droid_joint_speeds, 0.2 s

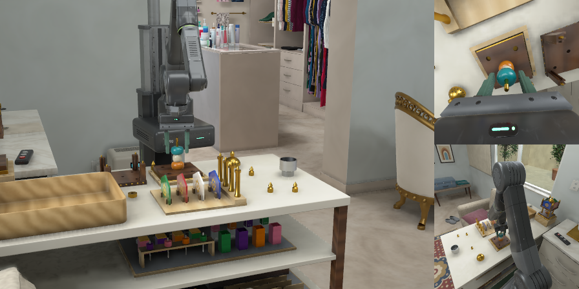R joints 13 41 100 0 39 8, 469 -162 94, 1 0 -100, -35 -94 0, 52. Torso joints 489. Base. Camera 2105 -822 564, -87 43 -25, 44 90 0

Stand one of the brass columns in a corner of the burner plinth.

[0.00, -0.17, -0.03, 0.00, 0.20, 0.00, 0.53, 0.000, 0.000, 0.000, 0.00]
